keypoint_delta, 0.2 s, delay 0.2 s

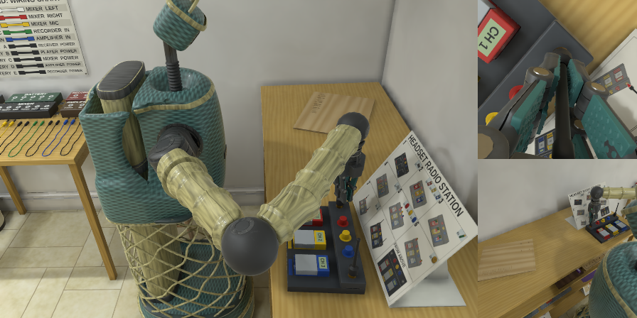R 282 795 937, -1 100 -1, 93 1 36, 8. Base. Camera 901, -3 57 82, 100 5 0

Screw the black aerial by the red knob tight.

R493499498505501517491501486 B500500500
